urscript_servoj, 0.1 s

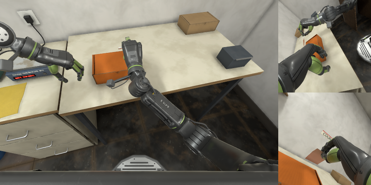R joints 29 3 -48 100 -55 -43 64, 583 60 174, 90 17 -41, 39 11 91, 0, tips 15 41 123, 23 52 125, 6 53 124, -10 43 56, -22 42 51. L joints 81 73 -76 107 112 -67 -40, 426 271 139, 0 0 -100, -33 94 0, 36, tips 15 -21 124, 23 -72 125, 6 -72 125, -10 -40 66, -21 -39 59. Torso joints 407. Base. Head 0 55. Camera 94 3 515, 57 0 -82, 0 -100 0
servoj([0.5143, 0.0446, -0.8381, 1.7409, -0.9617, -0.7540, 1.1115]) # right
rq_move(255) # right
set_thumb([0.015, 0.041, 0.123]) # right
set_index([0.023, 0.052, 0.125]) # right
set_middle([0.006, 0.053, 0.124]) # right
set_ring([-0.010, 0.043, 0.056]) # right
set_little([-0.022, 0.042, 0.051]) # right
servoj([1.4132, 1.2764, -1.3184, 1.8688, 1.9627, -1.1705, -0.7066]) # left
rq_move(160) # left
set_thumb([0.015, -0.021, 0.124]) # left
set_index([0.023, -0.072, 0.125]) # left
set_middle([0.006, -0.072, 0.125]) # left
set_ring([-0.010, -0.040, 0.066]) # left
set_little([-0.021, -0.039, 0.059]) # left
set_torso([0.407])
set_base([0.000, 0.000, 0.0000])
set_head([0.0008, 0.9604])

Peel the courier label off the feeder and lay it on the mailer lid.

servoj([0.5883, -0.0463, -0.9458, 1.6102, -1.0511, -0.8245, 1.2139]) # right
set_thumb([0.015, 0.048, 0.121]) # right
set_index([0.022, 0.048, 0.123]) # right
set_middle([0.006, 0.049, 0.123]) # right
set_little([-0.021, 0.041, 0.052]) # right
servoj([1.4128, 1.2751, -1.3188, 1.8689, 1.9619, -1.1696, -0.7053]) # left
set_thumb([0.016, -0.021, 0.124]) # left
set_middle([0.006, -0.073, 0.125]) # left
set_ring([-0.010, -0.041, 0.066]) # left
set_little([-0.021, -0.039, 0.060]) # left
set_base([0.000, 0.000, 0.0001])
set_head([-0.0009, 0.9578])
